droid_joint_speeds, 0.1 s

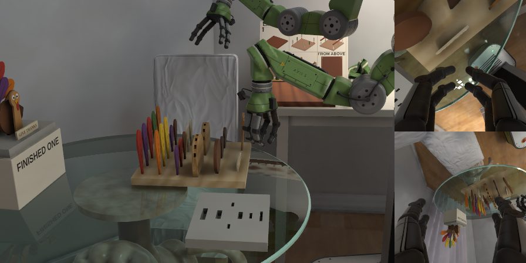R joints 44 15 63 45 104 -154 -93, 540 -439 331, 40 39 -83, -69 72 0, 126, tips 18 -74 147, 18 74 147, -18 74 147, -18 -74 147. L joints -19 -10 35 91 67 -156 124, 429 79 116, 0 0 -100, -78 -62 0, 18, tips 18 17 146, 18 -17 147, -18 -17 146, -18 17 146. Torso joints 731. Base. Camera 687 1546 651, -4 -95 -32, -100 6 -3

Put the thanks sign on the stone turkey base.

[0.00, -0.01, 0.01, 0.00, 0.00, 0.00, 0.00, 0.00, 0.000, 0.000, 0.000, 0.000, 0.000, 0.000, 0.000, 0.000, 0.000, 0.000, 0.000, 0.000, -0.05, 0.21, -0.23, -0.04, -0.13, 0.15, -0.43, 0.86, 0.000, 0.000, 0.000, 0.000, 0.000, 0.000, 0.000, 0.000, 0.000, 0.000, 0.000, 0.000, 0.000, 0.000, 0.000, 0.00]
